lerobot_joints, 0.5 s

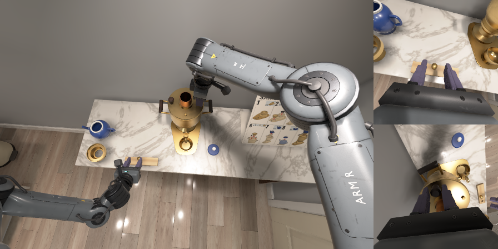R joints 94 -4 -126 57 -60 23 75, 586 -25 262, 0 0 -100, -98 18 0, 32. L joints 37 53 -123 111 60 -52 -118, 330 258 94, 71 3 -71, 4 -100 0, 44. Torso joints 569. Base. Head 5 69. Camera 216 4 916, 36 3 -93, 8 -100 0
{"right_j1.pos": 94.4, "right_j2.pos": -3.5, "right_j3.pos": -126.3, "right_j4.pos": 56.6, "right_j5.pos": -60.3, "right_j6.pos": 22.9, "right_j7.pos": 75.1, "right_grip.pos": 34, "left_j1.pos": 36.9, "left_j2.pos": 52.7, "left_j3.pos": -123.0, "left_j4.pos": 110.6, "left_j5.pos": 59.6, "left_j6.pos": -51.7, "left_j7.pos": -117.6, "left_grip.pos": 46, "t1.pos": 568.9, "forward.pos": 0.0, "left.pos": 0.0, "turn_left.pos": 0.0, "pan.pos": 4.6, "tilt.pos": 68.8}

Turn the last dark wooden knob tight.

{"right_j1.pos": 94.9, "right_j2.pos": -4.1, "right_j3.pos": -128.1, "right_j4.pos": 56.7, "right_j5.pos": -58.8, "right_j6.pos": 24.4, "right_j7.pos": 11.3, "right_grip.pos": 34, "left_j1.pos": 36.8, "left_j2.pos": 52.5, "left_j3.pos": -123.1, "left_j4.pos": 110.2, "left_j5.pos": 59.4, "left_j6.pos": -51.6, "left_j7.pos": -117.2, "left_grip.pos": 46, "t1.pos": 571.0, "forward.pos": 0.0, "left.pos": 0.1, "turn_left.pos": 0.0, "pan.pos": 4.5, "tilt.pos": 68.8}
